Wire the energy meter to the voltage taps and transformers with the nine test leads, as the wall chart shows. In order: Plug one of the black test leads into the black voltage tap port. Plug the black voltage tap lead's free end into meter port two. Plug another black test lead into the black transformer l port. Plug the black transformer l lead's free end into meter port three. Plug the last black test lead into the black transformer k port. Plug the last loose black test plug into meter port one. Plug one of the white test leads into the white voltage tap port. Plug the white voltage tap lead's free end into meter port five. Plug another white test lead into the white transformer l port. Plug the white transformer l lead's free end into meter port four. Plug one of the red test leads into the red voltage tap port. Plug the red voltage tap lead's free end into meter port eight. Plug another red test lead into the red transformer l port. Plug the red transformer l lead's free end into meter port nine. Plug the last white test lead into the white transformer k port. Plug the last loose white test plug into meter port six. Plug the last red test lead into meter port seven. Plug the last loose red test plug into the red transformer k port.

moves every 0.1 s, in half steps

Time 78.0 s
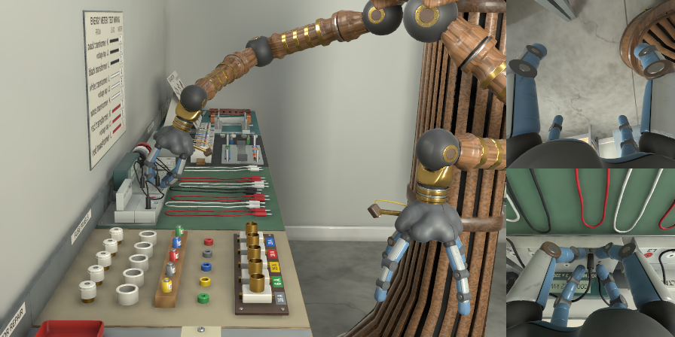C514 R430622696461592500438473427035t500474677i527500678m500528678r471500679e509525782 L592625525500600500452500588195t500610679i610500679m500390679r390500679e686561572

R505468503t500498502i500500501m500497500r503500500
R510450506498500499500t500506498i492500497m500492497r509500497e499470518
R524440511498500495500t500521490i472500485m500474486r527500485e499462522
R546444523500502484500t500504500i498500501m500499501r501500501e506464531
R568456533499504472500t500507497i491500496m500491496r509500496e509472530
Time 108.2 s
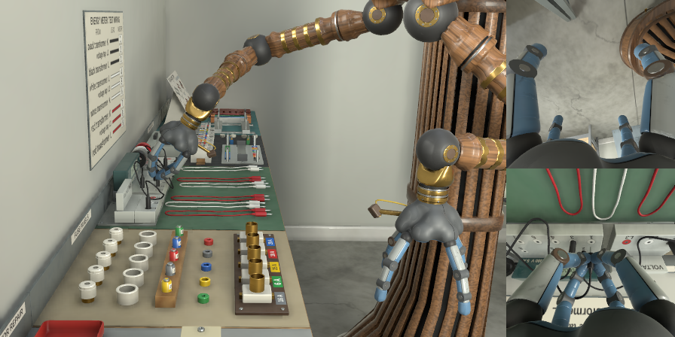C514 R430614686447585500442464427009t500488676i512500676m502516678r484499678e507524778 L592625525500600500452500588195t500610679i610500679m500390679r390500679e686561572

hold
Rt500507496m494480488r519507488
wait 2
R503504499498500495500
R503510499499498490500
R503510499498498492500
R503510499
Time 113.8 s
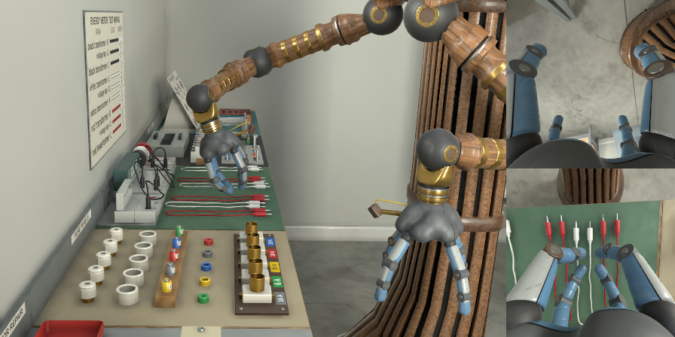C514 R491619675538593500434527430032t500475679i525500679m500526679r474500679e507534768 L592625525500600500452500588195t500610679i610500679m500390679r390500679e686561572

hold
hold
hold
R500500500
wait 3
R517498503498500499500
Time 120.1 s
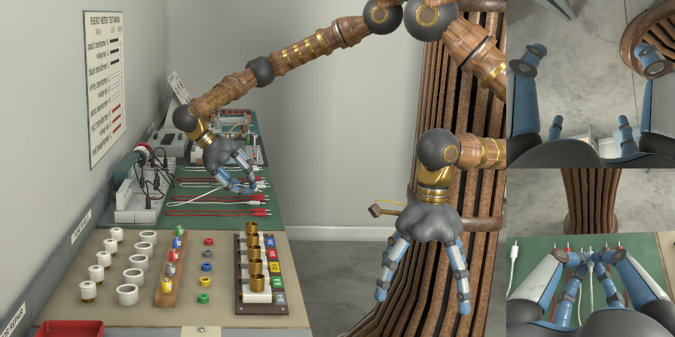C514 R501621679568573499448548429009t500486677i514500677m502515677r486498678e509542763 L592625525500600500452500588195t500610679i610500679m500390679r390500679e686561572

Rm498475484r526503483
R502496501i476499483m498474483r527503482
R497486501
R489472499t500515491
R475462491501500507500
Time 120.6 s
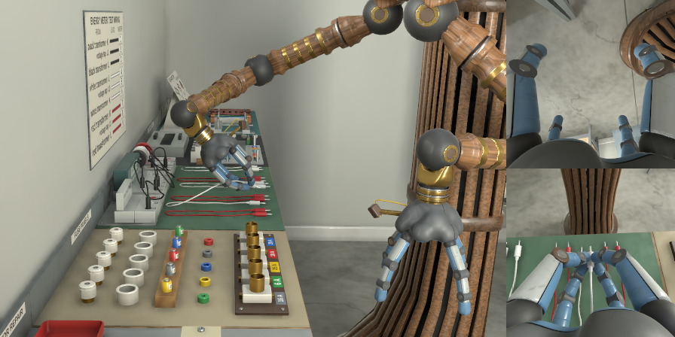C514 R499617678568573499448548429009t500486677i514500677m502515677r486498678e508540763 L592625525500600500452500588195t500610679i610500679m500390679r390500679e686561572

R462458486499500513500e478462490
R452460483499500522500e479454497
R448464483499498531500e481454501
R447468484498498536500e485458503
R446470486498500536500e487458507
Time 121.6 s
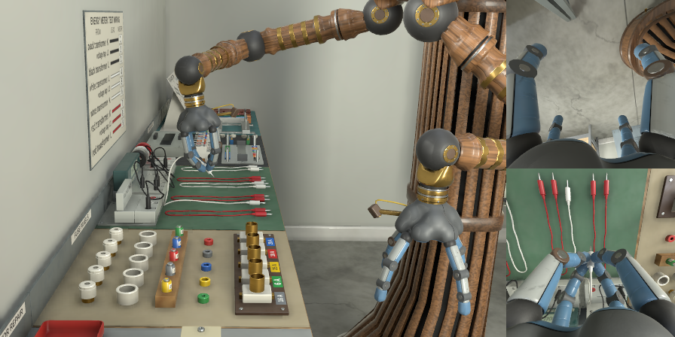C514 R467602668514599499431509428009t500486677i514500677m502515677r486498678e501520764 L592625525500600500452500588195t500610679i610500679m500390679r390500679e686561572

R445486483498500536500e491470495
R446486482498500537500e494480494
R447488480498500537500e493480492
R448492478498498536500
R447496480500498537500
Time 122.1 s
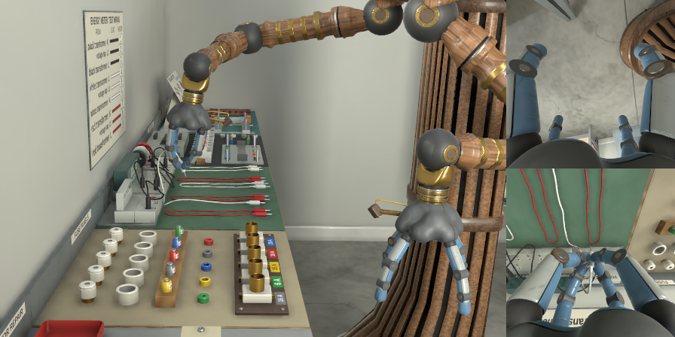C514 R450600662481598498433486427009t500486677i514500677m502515677r486498678e498513761 L592625525500600500452500588195t500610679i610500679m500390679r390500679e686561572

R446500477499500538500
R447506475498500537500
R446520474498498533500t500514491r527505482
R446536474500498530500e498520462
R459548479498500520500e500526463
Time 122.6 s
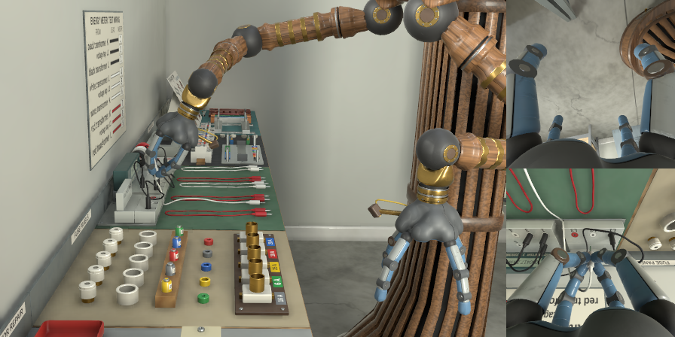C514 R434605655453588497441466427009t500486677i514500677m502515677r486498678e497515754 L592625525500600500452500588195t500610679i610500679m500390679r390500679e686561572

R475552488e502528471
R489544499500500504500e504526484
R498530503
R503514502
hold
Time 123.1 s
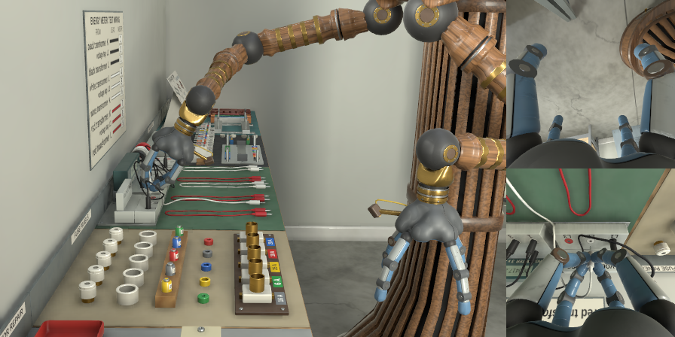C514 R431613653450587497442464427009t500486677i514500677m502515677r486498678e498521750 L592625525500600500452500588195t500610679i610500679m500390679r390500679e686561572

hold
R502508501499500497500
R501514503500500496500m496475484r527506482
R501514503
R503512504
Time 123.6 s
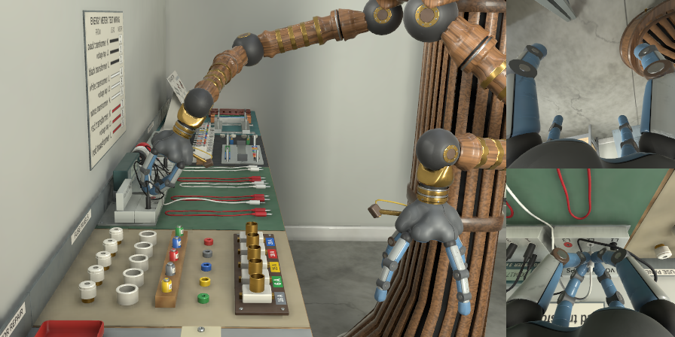C514 R431616653452588498441466427009t500486677i514500677m502515677r486498678e498522749 L592625525500600500452500588195t500610679i610500679m500390679r390500679e686561572

R503510502
R501508503
R501504503t500516490i475500484m498474483r527502482
hold
hold
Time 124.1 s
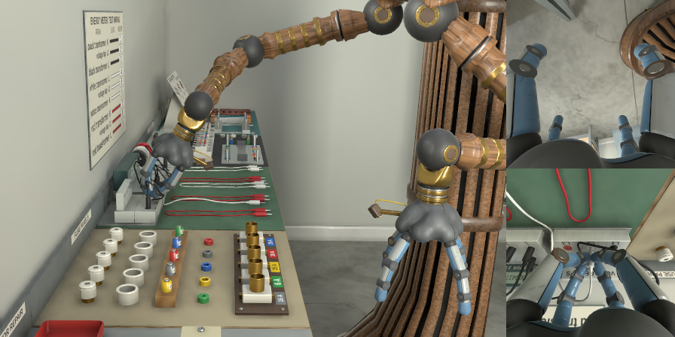C514 R431618653452588498441466427009t500487677i513500677m502515677r486498678e499523749 L592625525500600500452500588195t500610679i610500679m500390679r390500679e686561572

hold
R502504501
R502510501
R501514503
R503516504
R501514503
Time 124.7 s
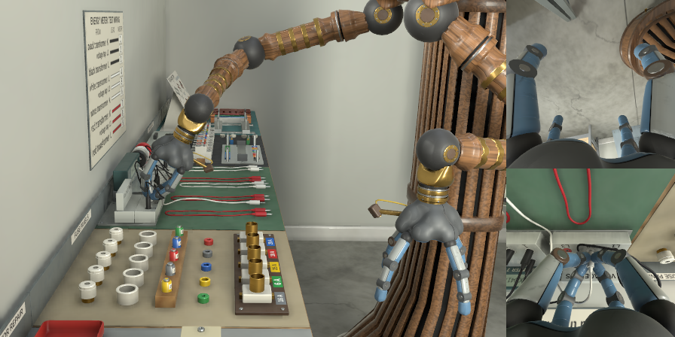C514 R431620653452588498441466427009t500487677i513501677m501515677r486498678e499525748 L592625525500600500452500588195t500610679i610500679m500390679r390500679e686561572

R501516503499500497500
R501518503500500496500
R501522503500500496500
hold
R501516503
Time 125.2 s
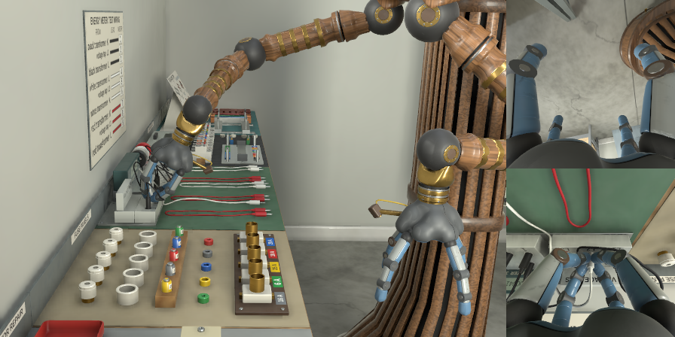C514 R431622653454589498441467427008t500487676i513501677m501515677r486497678e499526747 L592625525500600500452500588195t500610679i610500679m500390679r390500679e686561571

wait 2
R501510503t500512492i479499486m499477485r524503484
R501506503t500501497i494499494m499491493r509503493
R501504503t500488501i510499500m499508499r492503499
R501502503t500484503i516499503m499514502r485503502
R503494502t500485504i517499504m499515503r484503503
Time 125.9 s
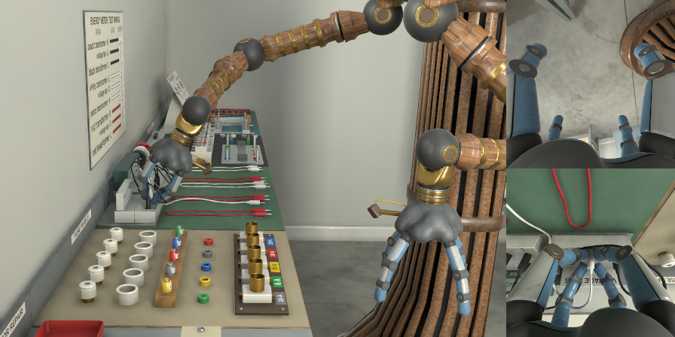C514 R431622653454589498441467427023t500479676i520501676m501521677r480500677e499526747 L592625525500600500452500588195t500610679i610500679m500390679r390500679e686561572

R508486502i511499502m499510502r490501502
R507480504t500493503i504500501m500503501r497500501
R505470503t500501501i497500500m500497500r503500500
R509454505499500497500t500508497i491500496m500491496r509500496e493474508
R517444510500502496500t500522489i473500485m500473485r527500485e493466517
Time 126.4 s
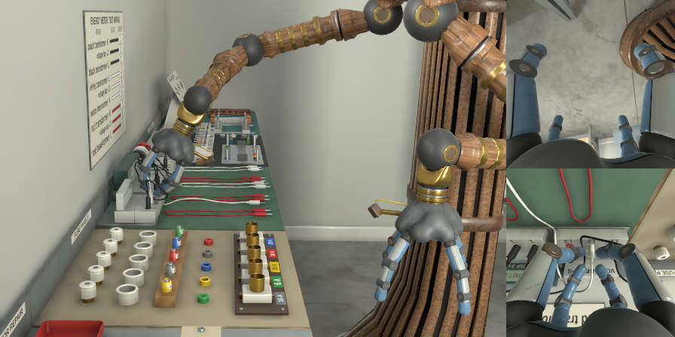C514 R433613654455589497440467427029t500475678i524500676m500524676r476500677e499522750 L592625525500600500452500588195t500610679i610500679m500390679r390500679e686561572

R538444521501502487500t500503499i498500499m500498499r502500499e494466527
R561454534502502476500t500507497i490500496m500490496r510500496e499472538
R569470540501502469500t500490506i513500508m500512508r487500508e504484539
R575490542502502464500e507498536
R575500542501502462500m500510505e509508530
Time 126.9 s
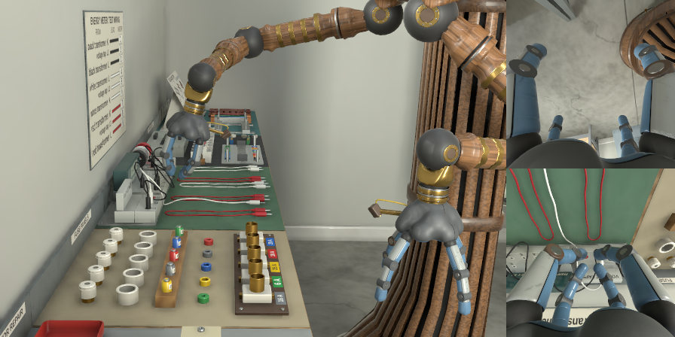C514 R451606663478598499433484428028t500475679i524500678m500523678r477500678e499517760 L592625525500600500452500588195t500610679i610500679m500390679r390500679e686561572

R575506542501502462500e510510531
R575510542501502462500
R575514542501502462500
R574516543502502463500
R573518542502500463500e513524518
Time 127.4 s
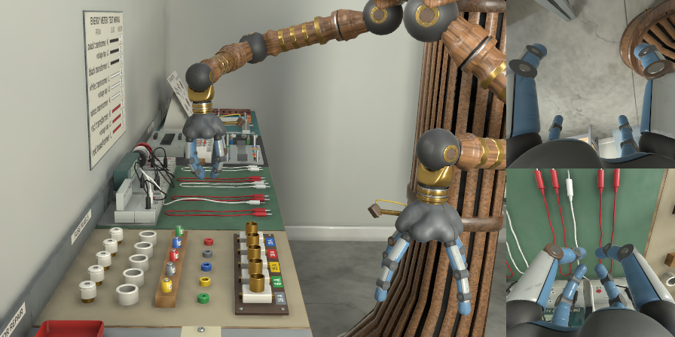C514 R470609673509600499430506429032t500474679i526500679m500525679r475500679e503522769 L592625525500600500452500588195t500610679i610500679m500390679r390500679e686561572

R569522540501502462500e514526517
R566524539502502464500
R562526537502502471500
R554526530500500479500
R542522523500500488500
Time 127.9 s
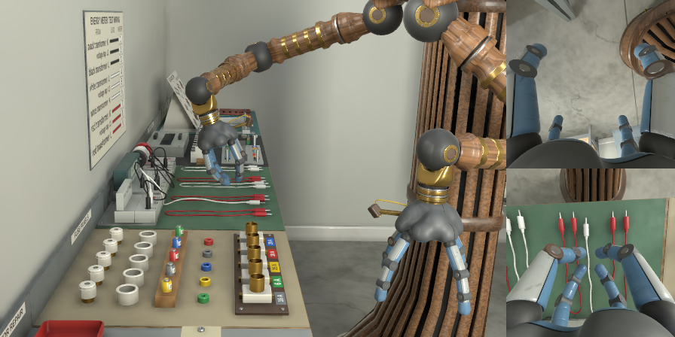C514 R488615683536593500434525430032t500474679i526500679m500526679r474500679e508530775 L592625525500600500452500588195t500610679i610500679m500390679r390500679e686561572

R528516515
R516508509501500498500
hold
hold
hold
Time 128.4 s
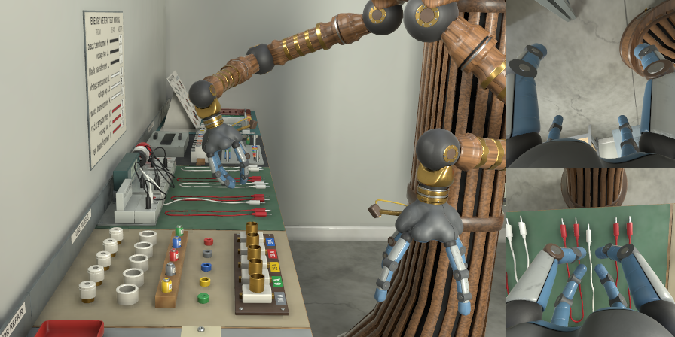C514 R492617685538592500434527430032t500474679i526500679m500526679r474500679e509532777 L592625525500600500452500588195t500610679i610500679m500390679r390500679e686561572

hold
R510498503500500496500e498496499
R521498503500500491500
R524500502500500488500
R526500503500500484500
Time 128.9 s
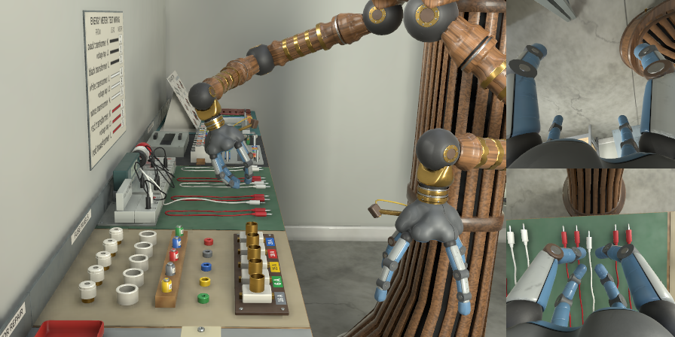C514 R496617685545589500436532430032t500474679i526500679m500526679r474500679e509532777 L592625525500600500452500588195t500610679i610500679m500390679r390500679e686561572

R528502504500498479500
R530506503500498475500
R530516503499500472500
R529524502499500472500
R521534503501498478500e501526469
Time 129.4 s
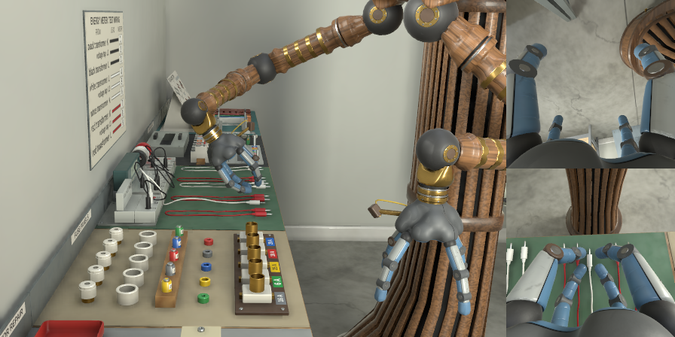C514 R504621685565576500446546429032t500474679i526500679m500526679r474500679e511540772 L592625525500600500452500588195t500610679i610500679m500390679r390500679e686561572

R514542503501498487500e502522471
R508542502499500493500e504522480
R503538502
R501526503
R503516502t500504500i498500500m500498500r503500500
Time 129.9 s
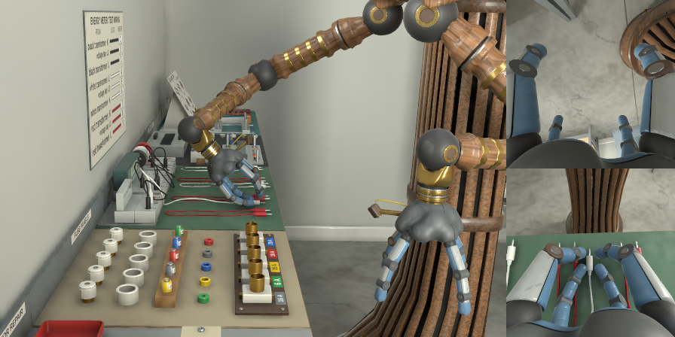C514 R505630685569572500449549429032t500474679i526500679m500526679r475500679e512545767 L592625525500600500452500588195t500610679i610500679m500390679r390500679e686561572

R503508502t500506500i495500500m500495500r505500500
R503504504t500506499
R503504504t500506499i495500500m499496500r505501500
R503504502t500505500i495500500m499495500r505501500
R503506502t500504500i495500500m499495500r500501500
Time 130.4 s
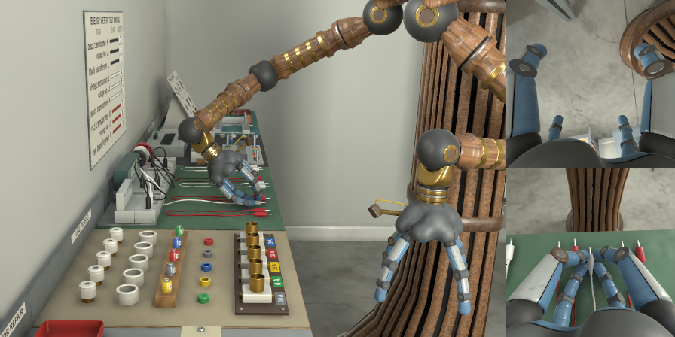C514 R505632685568573500449548429016t500484679i519500679m502519679r481498679e512545767 L592625525500600500452500588195t500610679i610500679m500390679r390500679e686561572

Rt500505500i495500500m499495500
R503504502i494500500m498495500
R503504502m498494500
Rt500502498i495500497m497494497r505503498
R504502505t500505497i492500495m497491495r509503497
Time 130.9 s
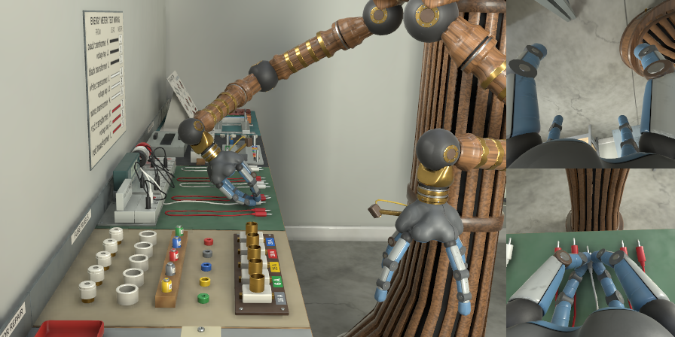C514 R505632685568573500449548429008t500488678i513500679m503515680r482497678e512546766 L592625525500600500452500588195t500610679i610500679m500390679r390500679e686561572

R504494505
R505486503
R505476507500494500500
R508470514500488500500
R513470521500484500500
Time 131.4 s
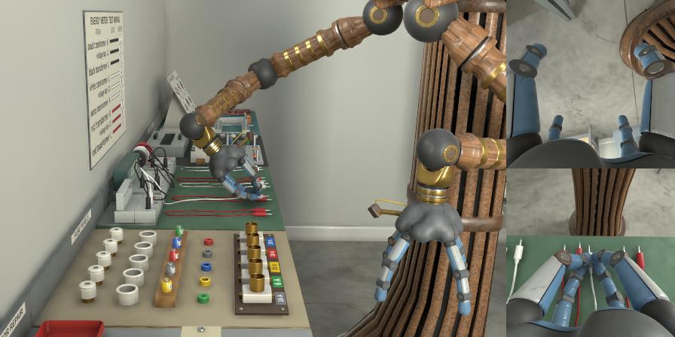C514 R506628687568573504452548427006t500490677i512501678m503515679r483496678e511544768 L592625525500600500452500588195t500610679i610500679m500390679r390500679e686561572

R518478530500482500500e494480510
R517492532500484500500t500501500i497499499m497495497r504504498e497486510
R515506527500490500500e502498508
R511514517e502506501
R505512507500498500500
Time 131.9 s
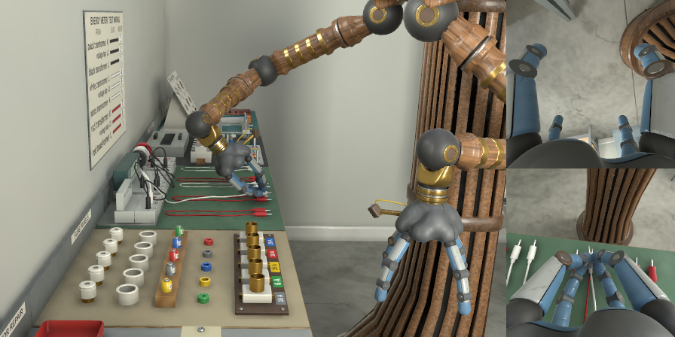C514 R510627694567573511461548422007t500490678i512501678m503516679r483497679e512541771 L592625525500600500452500588195t500610679i610500679m500390679r390500679e686561572

R503508504
hold
hold
hold
Rt500500499i498499498m497495497r504503498
R499502502t500496500i502499499m497499498r501503499
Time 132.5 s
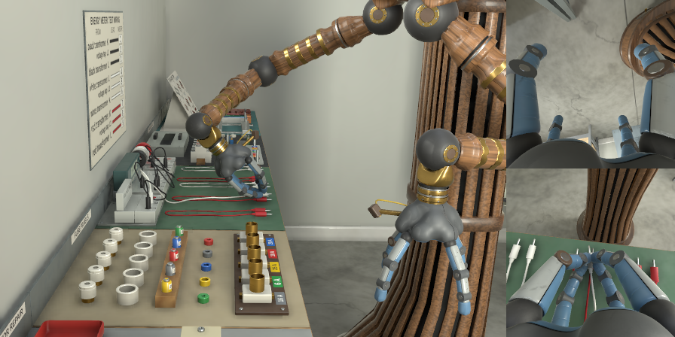C514 R510628694567573512461548422008t500489678i512500678m503516679r483497679e512542771 L592625525500600500452500588195t500610679i610500679m500390679r390500679e686561572

R499504502t500492501i507499500m497503499r498503500
R500506500t500491501i508500501m497505500r497503500
R500508500m496505501r497503500
R499512502t500499500i501500501m496502501r500504500
Rr501503500
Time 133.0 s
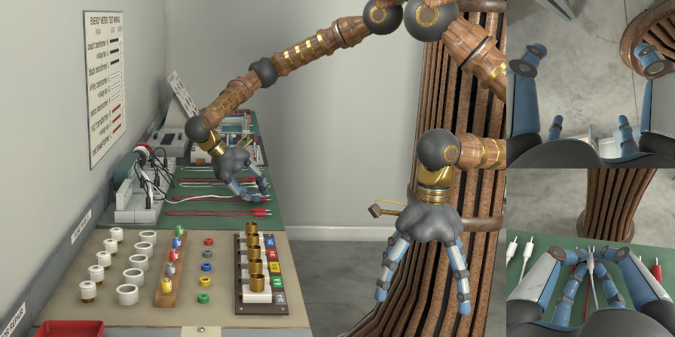C514 R509631694567573512461548422021t500480679i520500679m501521679r479500679e512543770 L592625525500600500452500588195t500610679i610500679m500390679r390500679e686561572

R502502501m498498500r502502500
hold
R503498504m497499500r502501500
R503494504
R503488504t500502500i498500500m498500500r502500499
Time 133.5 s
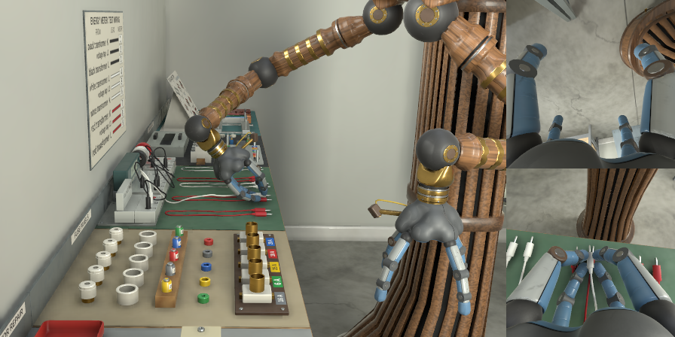C514 R509630694567573512461548422019t500481679i519500679m500520679r480501680e512543770 L592625525500600500452500588195t500610679i610500679m500390679r390500679e686561572

R502484505t500504498i493500497m500493497r508500496
R499480506t500510495i484500491m501483491r518500490
R493474512t500515490i476500484m500474483r526500483
R486470517t500509495i485500491m498483490r518501490
R478470522t500508495i485500491r517502490
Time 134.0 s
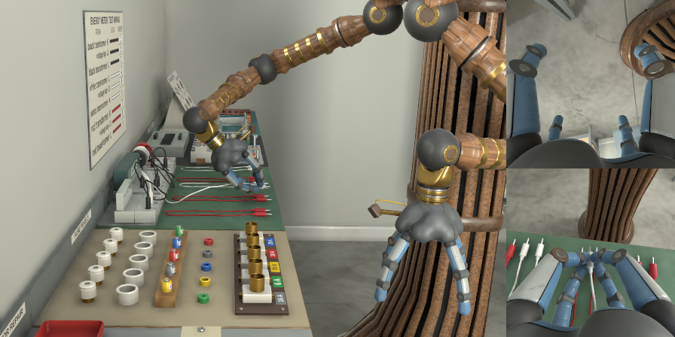C514 R507624696567573512461548422010t500486676i513500676m502515677r484498677e512540773 L592625525500600500452500588195t500610679i610500679m500390679r390500679e686561572

R474474522e491478504
R483484514t500509495r517503490e491484500
hold
hold
hold
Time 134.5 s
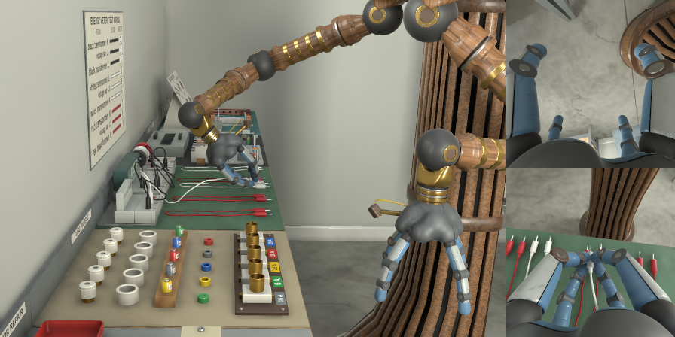C514 R503621699567573512461548422010t500486676i513500676m502515677r484498677e510537774 L592625525500600500452500588195t500610679i610500679m500390679r390500679e686561572

R496486503
R486470504e482466495
R467460502500500504500e473442494
R449458501498502512500e478444499
R437460502496502523500m496484491e487452511
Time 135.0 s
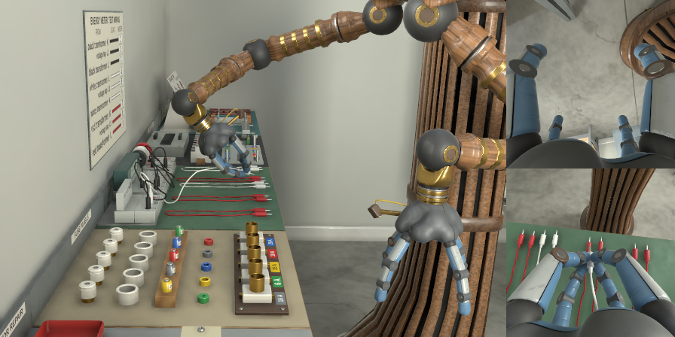C514 R494612699562578511457545422010t500486676i513500676m502515677r484498677e506527774 L592625525500600500452500588195t500610679i610500679m500390679r390500679e686561572

R434466504494502531500e495456522
R434470504494504536500e499460527
R434472504495504538500e501460528
R434476504495502538500t500510494i484500490m496483490r519504489e507478529
R434478504495502538500t500512493i481500488m496480488r522504487
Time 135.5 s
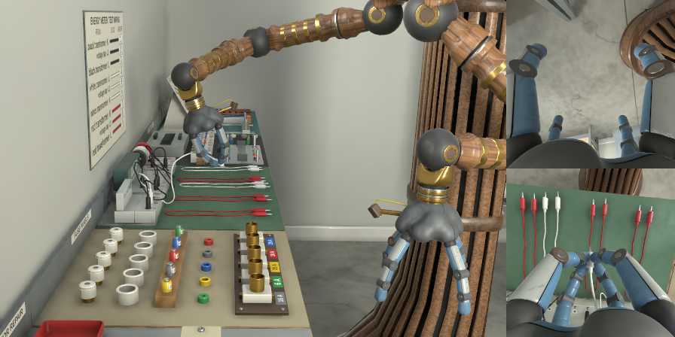C514 R476606700536593506444526421010t500486676i513500676m501515677r484498677e506517781 L592625525500600500452500588195t500610679i610500679m500390679r390500679e686561572

R434480504493504537500t500514491i479500486m496478486r524504484
R434480507493504537500i478499485m496476485r526504483
R433482509495504538500
R432486511495504538500
R434488512495504538500m496477485e512488527
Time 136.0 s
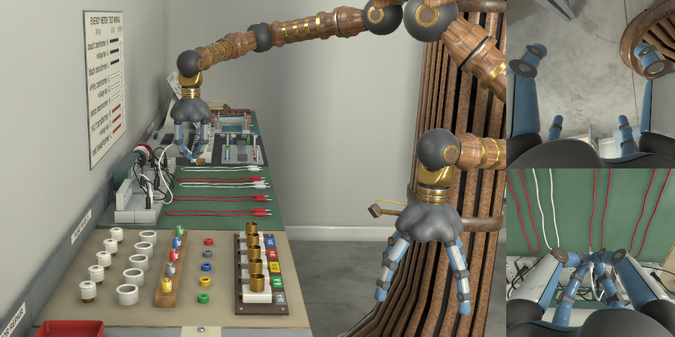C514 R453601701498600500436499423009t500487676i513500676m501515677r484498677e508513788 L592625525500600500452500588195t500610679i610500679m500390679r390500679e686561572

R435490514495502538500e511488525
R433492518495502538500e515496527
R435494519495504538500e516506525
R435500523495504538500e519514527
R435506523493502537500e520522525
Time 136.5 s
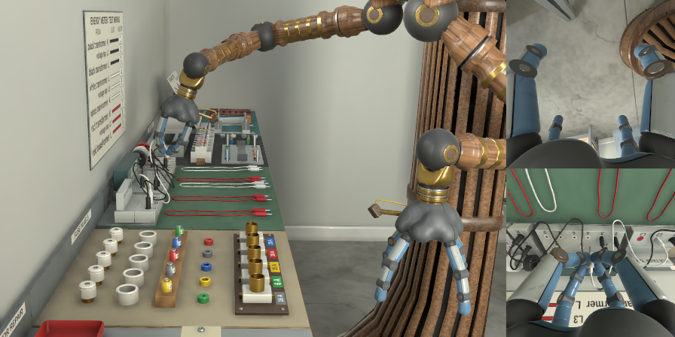C514 R433600706464593496439473425009t500487676i513500676m501515677r484498677e512513794 L592625525500600500452500588195t500610679i610500679m500390679r390500679e686561572

R430518527494502536500e520534518
R432534528495504529500e517542507
R448550524497502519500t500514491i477500484m499475483r526502483e509540496
R468556517
R486548508
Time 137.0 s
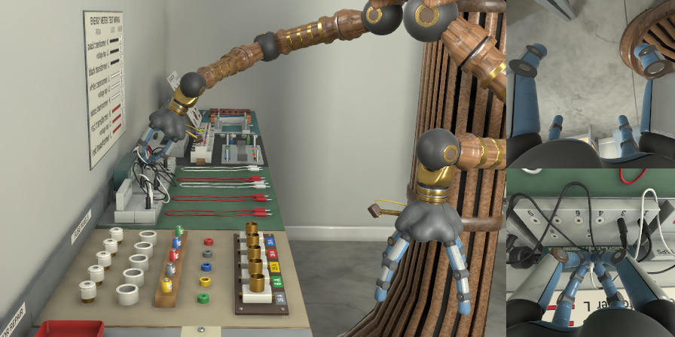C514 R418611711448585494444461427009t500486676i513500676m502515677r485498677e515522795 L592625525500600500452500588195t500610679i610500679m500390679r390500679e686561572

R497532505
R503516502t500512493i480500487m498478487r522502486
Rt500509495i485500491m498483490r518502490
hold
hold
